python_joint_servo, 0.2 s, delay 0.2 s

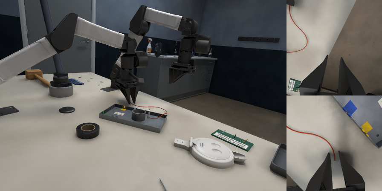R joints 68 57 45 74 90 -94, 296 159 813, 2 7 -100, -31 -95 -7, 22. L joints -5 25 78 78 89 -2, 397 326 908, 0 -1 -100, -5 100 -1, 31. Camera 727 -393 1061, -53 79 -29, 81 58 10
right.servo_j([1.178, 0.993, 0.789, 1.286, 1.563, -1.648])
right.gripper.move(0.022)
left.servo_j([-0.079, 0.429, 1.354, 1.360, 1.558, -0.032])
left.gripper.move(0.031)

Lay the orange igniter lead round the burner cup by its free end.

right.servo_j([1.178, 1.001, 0.775, 1.308, 1.564, -1.646])
right.gripper.move(0.000)
